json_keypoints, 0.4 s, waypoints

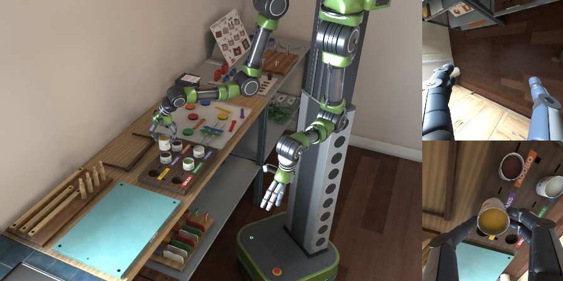R 587 -256 143, -2 -1 -100, -91 41 1, 45, tips 0 -31 145, 12 31 146, -12 30 146. L 386 358 166, 50 24 -83, -69 -46 -55, 126, tips 0 75 145, 12 -74 147, -12 -74 147. Base. Camera 1135 1395 1305, -36 -75 -56, -90 43 0
{"right": {"points": [589.5, -254.5, 263.0, 616.7, -268.7, 142.6, 557.8, -242.3, 143.5], "thumb": [0.0, -31.0, 144.6], "index": [11.5, 31.0, 146.4], "middle": [-11.5, 30.5, 146.3]}, "left": {"points": [325.2, 329.2, 265.3, 335.0, 323.9, 125.3, 436.3, 391.6, 206.0], "thumb": [0.0, 75.2, 145.4], "index": [11.5, -74.1, 146.5], "middle": [-11.5, -74.1, 146.5]}, "base": [0.0, 0.0, 0.000]}

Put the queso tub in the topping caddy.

{"right": {"points": [666.7, -182.2, 252.5, 689.9, -186.0, 132.1, 639.9, -177.7, 132.9], "thumb": [0.0, -21.2, 142.1], "index": [11.5, 23.0, 144.6], "middle": [-11.5, 21.7, 144.5]}, "left": {"points": [325.2, 329.0, 265.8, 334.6, 323.6, 125.7, 436.1, 391.3, 206.0]}, "base": [0.0, -0.1, 0.001]}
